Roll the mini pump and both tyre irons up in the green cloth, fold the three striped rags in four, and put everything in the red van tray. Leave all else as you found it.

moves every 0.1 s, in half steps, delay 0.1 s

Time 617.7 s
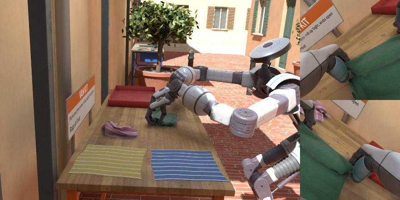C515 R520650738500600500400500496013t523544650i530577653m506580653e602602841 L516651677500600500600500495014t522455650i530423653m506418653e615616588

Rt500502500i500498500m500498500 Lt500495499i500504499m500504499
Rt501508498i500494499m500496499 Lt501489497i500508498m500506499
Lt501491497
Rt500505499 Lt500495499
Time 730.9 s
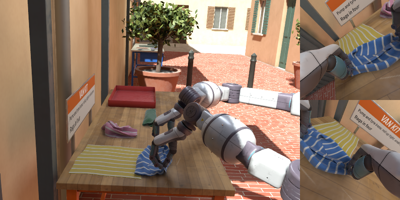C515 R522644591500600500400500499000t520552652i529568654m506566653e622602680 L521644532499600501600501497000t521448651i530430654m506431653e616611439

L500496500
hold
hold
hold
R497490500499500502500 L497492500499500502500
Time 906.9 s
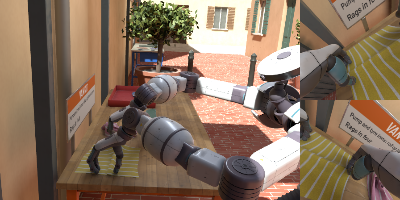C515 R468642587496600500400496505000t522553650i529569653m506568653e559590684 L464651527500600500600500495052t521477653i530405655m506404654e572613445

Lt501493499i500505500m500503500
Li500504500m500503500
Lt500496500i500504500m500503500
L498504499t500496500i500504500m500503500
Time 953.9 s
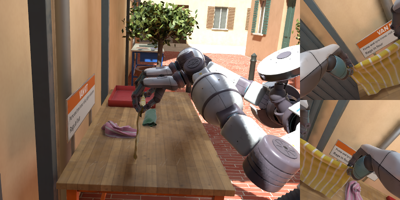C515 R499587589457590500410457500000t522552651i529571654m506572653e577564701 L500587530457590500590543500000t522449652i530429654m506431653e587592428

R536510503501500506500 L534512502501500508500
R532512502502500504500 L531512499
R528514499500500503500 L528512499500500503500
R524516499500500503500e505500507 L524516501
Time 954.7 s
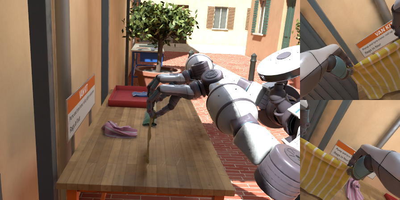C515 R510593589451587500413451500000t522552651i529571654m506572653e579566703 L510592530450587500587550500000t522449651i530429654m506431653e592595424

R482520501 L483520499
R479520501500500497500 L479520501500500497500
R477522500501500496500 L476522501500500497500
R473524499499500494500 L473524499501500496500
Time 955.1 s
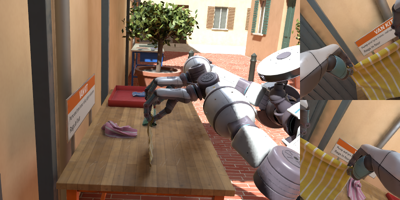C515 R506597589453588500412453500000t522552651i529571654m506572653e577569703 L506597530453588500588547500000t522449651i530429654m506431653e591597425

R467526500499500494500 L468526498501500493500
R462530500501500493500e491508493 L463530499499500492500
R457534499499500492500 L456534501499500492500
R454534500499500492500 L453536501501500493500
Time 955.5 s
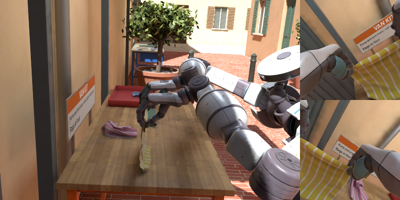C515 R499604589457590500410457500000t522552651i529571654m506572653e575572701 L499603530458591500591542500000t522449652i530429654m506431653e588599428

R452536500501500493500 L452538500501500493500e484510513
R450536502501500493500 L450538499501500493500
R452536500499500492500e486512486 L453534498501500493500
R453536498499500492500 L454536500501500493500
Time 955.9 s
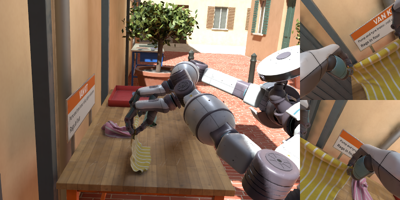C515 R488612589464593500407464500000t522552651i529571654m506572653e571575698 L489612530464593500593536500000t522449652i530429654m506431653e584602431

R454538500499500492500 L453536498499500492500
R456540501501500493500 L454540500500500490500
R453538501501500493500 L452540500502500491500
R453540501499500492500e484516482 L453540498501500493500
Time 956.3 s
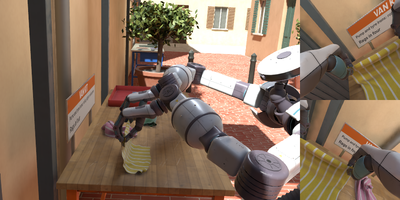C515 R478620589470595500405470500000t522552651i529571654m506572653e567580694 L479620530471596500596529500000t522449652i530429654m506431653e579605435

R453540498499500492500e486512479 L454538500501500493500e480508520
R454538500499500492500e480514480 L456538501499500492500e481504521
R457534499499500492500e488514480 L457534499499500492500e481506521
R462536500501500493500e482514481 L460536499501500493500e483512522
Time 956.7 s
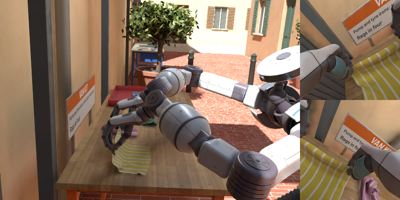C515 R468629589477597500403477500000t522552651i529571654m506572653e563582689 L469628530477597500597523500000t522449652i530429654m506431653e575607440

R464532500501500493500e485514480 L464534500501500493500e484510520
R466526501501500493500e488512483 L467528500501500493500e484506520
R470524499499500494500e488512483 L470524499499500494500e485506519
R472522501500500497500e490510484 L473522499500500497500e488506516
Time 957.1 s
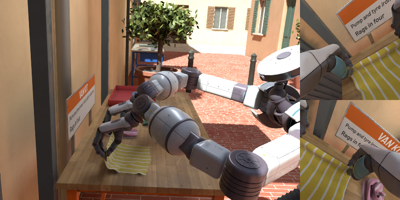C515 R461636589484599500401484500000t522552651i529571654m506572653e560585685 L461635530483599500599517500000t522449652i530429654m506431653e571608445

R473522502500500497500 L473520499500500497500
R476522499500500497500 L474522500500500497500
R476522499500500497500 L476520501500500497500
R474520500500500497500 L476520499501500496500
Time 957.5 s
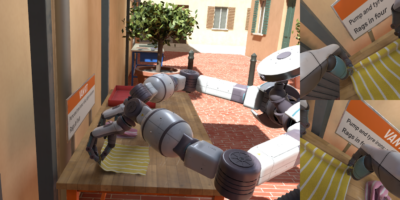C515 R455641589486599500401486500000t522552651i529571654m506572653e558588681 L455640530486599500599514500000t522449652i530429654m506431653e568610448

R477516500500500497500 L477518500
R480516500500500497500 L480518500500500497500
R482516501500500497500 L483516499500500497500
R482514501501500496500 L483514499500500497500
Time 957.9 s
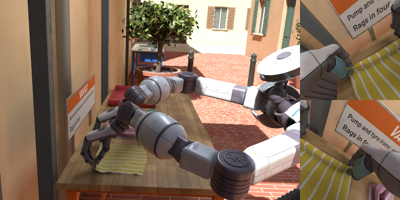C515 R450645589489599500401489500000t522552651i529571654m506572653e556590678 L451644530489599500599511500000t522449652i530429654m506431653e566611452

R484512500501500496500e492496484 L484512500500500497500
R486510499500500497500 L484510500501500496500
R490506500 L490506500
R494504501 L494504501
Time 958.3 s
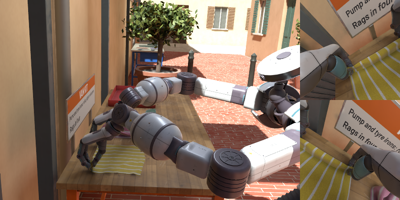C515 R447647589492600500400492500000t522552651i529571654m506572653e555590675 L447647530492600500600508500000t522449652i530429654m506431653e564612455

R497500500500500500500
hold
R500500500
hold
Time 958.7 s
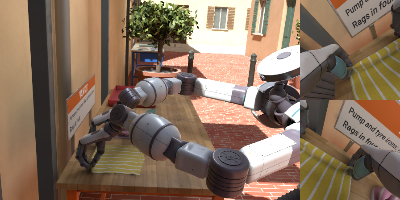C515 R446648589492600500400492500000t522552651i529571654m506572653e554590675 L447647530492600500600508500000t522449652i530429654m506431653e564612455

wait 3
Lt501490496i500510497m500502499
Lt501491497i500509498m500502500
R497500500t501509497i500492497 L497500500t501493498i500508498m500501500
R496500499t500502500i500496499m500499500 L496500499t500499499i500503498m500499500
R493500499t500491502i500503501m500503501 L493500499500500497500t499506501i500498500m500496501
R492500501t499488502i500505501m500504501 L492500501t499511501i500494500m500493501
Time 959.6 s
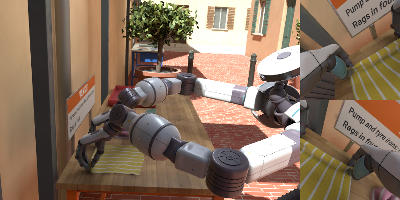C515 R446648589492600500400492500002t522550652i529571654m506572654e554590675 L446647530493600500600507500001t522451652i530430654m506429654e564612456

R490500500t499489502m500504501 L489500501500500500500t499509502i499495501m500496501
R487500500t500492500i500506500m500505500 L487500500t500507501i500494501m500495501e496492505
R483496499t500497500i500502500m500502500 L484498498t500503500i500498500m500498500
R480496500t500496500i500504500m500504500 L481494498t500505500i500495500m500495500
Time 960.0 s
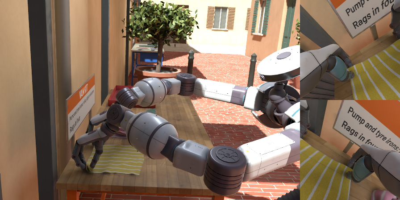C515 R443647589492600500400492500020t521538653i530578655m506578654e553591673 L443647530493600500600507500018t521461653i530423655m506423655e562611457

R484494500t500498500i500502500m500502500 L484492500t500501500i500499500m500499500
R492492501t500495500i500505500m500505500 L492490501t500504500i500496500m500496500
R497482500500500500500t500498500i500502500m500502500 L497482500t500502500i500498500m500498500
R501472498t500495500i500505500m500505500 L501472498t500505500i500495500m500495500
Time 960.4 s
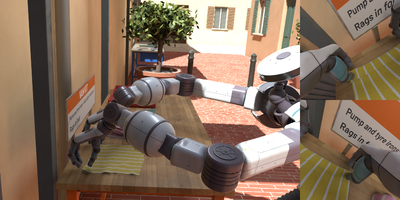C515 R440645589493600500400493500028t521534653i530582655m506582654e553590671 L441645530493600500600507500025t521465653i530419655m506419655e561609459

R504468498t500497500i500502500m500502500 L503468500t501502500i500498500m500498500
R506470499t500495500i500505500m500505500e503480502 L506472499t501504500i500496500m500496500
R513478500500500497500t500498500i500502500m500502500 L513478500t500502500i500498500m500498500
R524486501499500494500t500495500i500505500m500505500 L526486500500500497500t500505500i500495500m500495500
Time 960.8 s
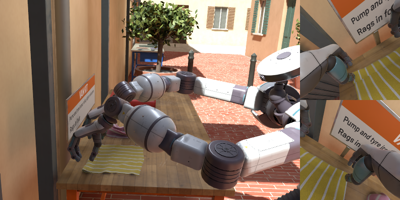C515 R442639589493600500400493500037t521530653i530587655m506587654e553587672 L442639530493600500600507500033t521469653i530415655m506415655e561607458

R544490502501500493500t500497500i500502500m500502500 L543490501501500493500t500502500i500498500m500498500
R564492502501500493500t501495500i500505500m500505500e517486534 L563494501499500492500t500505500i500496500m500496500e519490469
R576496501501500493500t501498500i500502500m500502500e519486538 L576496501499500492500t500502500i500499500m500499500e525490461
R576498501501500493500t500495500i500504500m500505500e523490536 L576498501t500505500i500496500m500496500e524498463
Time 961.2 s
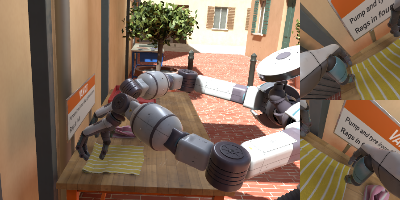C515 R455637589498600500400498500045t521525653i530591655m505591654e557585678 L455637530498600500600502500041t521473653i530411655m506411655e566606452

R570506499t500495500i500504500e518496535 L570506499501500496500t500507500i500494500m500494500e526504464
R567514499e518500532 L566514501t500506500m500494500e527508465
R557520499e515504527 L556518501e522506472
R543516501e511504519 L543516501e517504478
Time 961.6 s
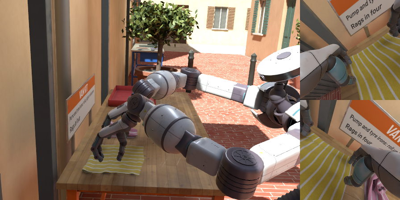C515 R469640589499600500400499500054t521521653i530595655m505595654e561584686 L470639530499600500600501500053t521479653i530405655m506405655e572607444

R527512501e509504512 L526512500e510504487
L510504500e502502497
Le499502502
hold
